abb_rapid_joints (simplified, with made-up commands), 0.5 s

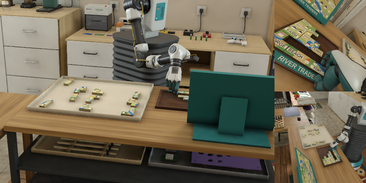R joints 24 8 93 -21 -91 52, 510 -362 11, 0 3 -100, 53 -85 -2, 21, tips 17 22 107, 17 70 109, 7 45 63, -10 43 56, -22 41 51. Torso joints 282. Base. Camera 1606 -1867 708, -63 69 -35, 73 68 3
MoveAbsJ [23.9,8.5,93.0,-20.6,-90.8,52.4], v10, fine, tool0;
g_MoveTo 20.9;
Set_thumb [17.0,21.5,106.9];
Set_index [17.3,70.3,108.5];
Set_middle [6.6,44.6,63.3];
Set_ring [-9.8,43.3,55.8];
Set_little [-22.3,41.3,50.7];
Set_torso [281.9];
Set_base [0.0,0.0,0.0];

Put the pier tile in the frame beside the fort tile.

MoveAbsJ [24.2,8.4,92.4,-20.7,-90.5,52.5], v10, fine, tool0;
g_MoveTo 19.3;
Set_thumb [16.9,23.5,106.0];
Set_index [17.3,70.3,107.5];
Set_middle [6.6,43.8,74.2];
Set_ring [-9.7,40.1,62.2];
Set_little [-21.7,39.3,57.7];
